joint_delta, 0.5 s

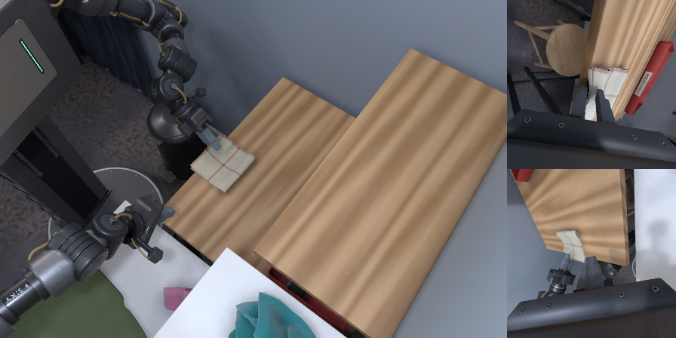R joints 82 34 -100 115 -37 -9 -7, 483 -33 909, 13 66 -74, -14 -73 -67, 0. L joints 12 41 -35 131 -43 -70 -4, 457 224 819, 68 -13 -72, 71 -14 69, 17. Torso joints 730. Base. Camera 858 -269 1842, -23 41 -88, 90 44 -3

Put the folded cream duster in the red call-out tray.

L496500502501506500493496 B500500500
